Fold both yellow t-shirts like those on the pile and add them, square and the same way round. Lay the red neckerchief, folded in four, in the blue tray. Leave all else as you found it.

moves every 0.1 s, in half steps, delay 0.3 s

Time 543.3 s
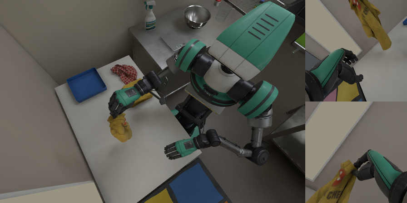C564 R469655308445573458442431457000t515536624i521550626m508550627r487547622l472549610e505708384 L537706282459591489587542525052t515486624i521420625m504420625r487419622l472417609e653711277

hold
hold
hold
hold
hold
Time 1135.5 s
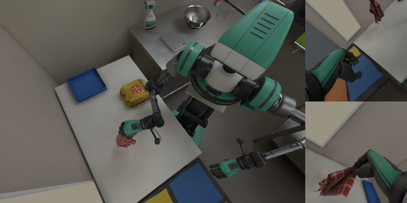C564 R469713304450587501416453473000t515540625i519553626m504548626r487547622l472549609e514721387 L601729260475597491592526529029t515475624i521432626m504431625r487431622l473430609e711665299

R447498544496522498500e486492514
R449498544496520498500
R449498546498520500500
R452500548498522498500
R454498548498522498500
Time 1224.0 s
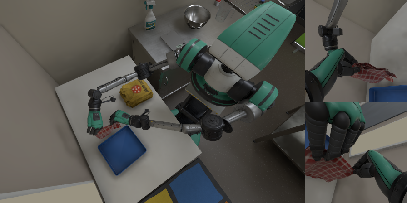C564 R432720307467587463541478412000t508540625i518549625m503553628r487547621l473549609e496695399 L454721327439578486570545444000t514459625i519446627m503449627r487452622l472451609e577668303

R500528500 L500530502
R502522498 L502526500
R504518496 L504520498
R504514498 L504516498
R502510498 L502512498
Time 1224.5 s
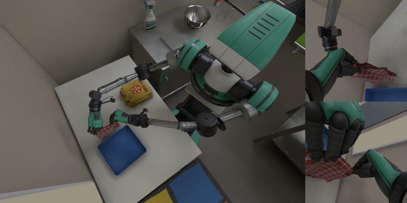C564 R431729309468587464541478412000t508540625i518549625m503553628r487547621l473549609e497698399 L452730329438577484570545445000t514459625i519446627m503449627r487452622l472451609e576676307

R500506498 L502506500
hold
hold
hold
hold
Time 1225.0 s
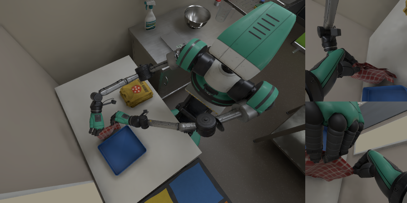C564 R431732308468587464541479411000t508540625i518549625m503553628r487547621l473549609e498699399 L452733329438577484570545445000t514459625i519446627m503449627r487452622l472451609e576678307

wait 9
R502500498 L502500498
R504500496 L504500496
R506500494 L506500494500502498500
R506500492 L508498490
R510500488 L510500486502504500500
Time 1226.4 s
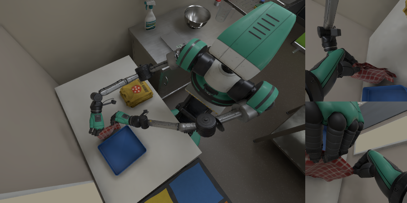C564 R432732308468587464541478411000t508540625i518549625m503553628r487547621l473549609e498699399 L452733328438577484570545445000t514459625i519446627m503449627r487452622l472451609e576679306

R512502486 L511502484502504500500
R513504484 L513504482502506498500
R513504484500500502500 L513504480502506498500
R513506484 L513506480502506498500
R511508484 L513508480500506498500
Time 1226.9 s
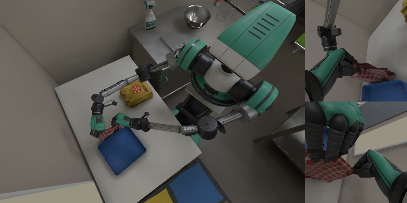C564 R434732305468587464541479411000t508540625i518549625m503553628r487547621l473549609e498700398 L454734326439578487569545443000t514459625i519446627m503449627r487452622l472451609e578679303

R511508484 L513508482502506498500
R511508484 L513510482502506498500
R511512484 L511512482502506498500
R511514484 L511514482502504498500
R509514484 L511516484502504498500e510524494
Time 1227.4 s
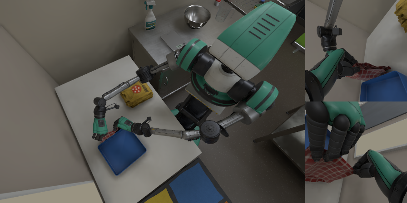C564 R437734301467587464541479411000t508540625i518549625m503553628r487547621l473549609e499701396 L458736320440579491567544440000t514459625i519446627m503449627r487452622l472451609e581682298

R509514484 L509514484502506498500
R509514484 L509516482502506498500
R511514484 L511514484
R511514484 L511514484502504498500
R511514484 L511512484502504498500
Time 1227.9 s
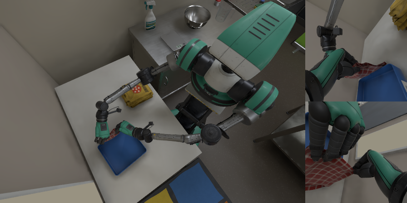C564 R440738296467587464541479411000t508540625i518549625m503553628r487547621l473549609e501703394 L461740316441580496564544437000t514459625i519446627m503449627r487453622l472451609e584687297

R511514484 L512512486502504498500
R512514486 L512512486502504498500
R513512484 L512512486
R513512484 L511512484502502500500
R511512484 L511512484502504500500
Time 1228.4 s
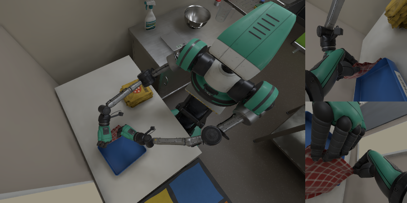C564 R443742292467587464541479411000t508540625i518549625m503553628r487547621l473549609e502704391 L464743312442581499563544436000t514459625i519446627m503449627r487453622l472451609e585689296

R511512484 L512512486
R513510482 L510510488
R513512482 L512510486502502500500
R513512484 L511510484
R513512484 L511510484
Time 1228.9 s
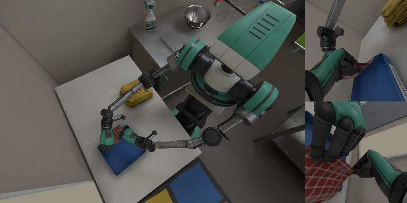C564 R446745288467587464541479411000t508540625i518549625m503553628r487547621l473549609e503705389 L466747308442582501561544435000t514459625i519446627m503449627r487453622l472451609e586691295

R513510484 L512508486502502500500
R512508486 L512508488
R508506490 L510506490
R508506492 L506504494
R506504494 L504502496
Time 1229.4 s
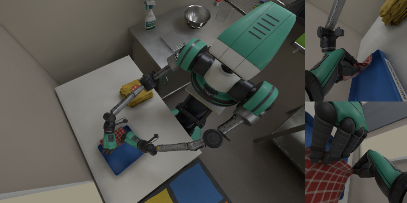C564 R450749284467587464541479411000t508540625i518549625m503553628r487547621l473549609e505706386 L469750304442582503560545434000t514459625i519446627m503449627r487453622l472451609e588693294

R504502496 L504502496
hold
hold
hold
hold
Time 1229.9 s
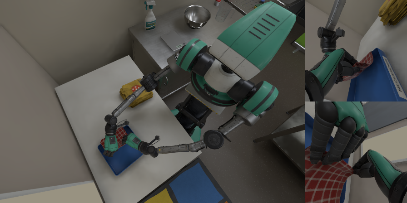C564 R451750282467587464541479411000t508540625i518549625m503553628r487547621l473549609e506706384 L471751302442582504560545434000t514459625i519446627m503449627r487453622l472451609e589694293

hold
hold
hold
hold
R502502500
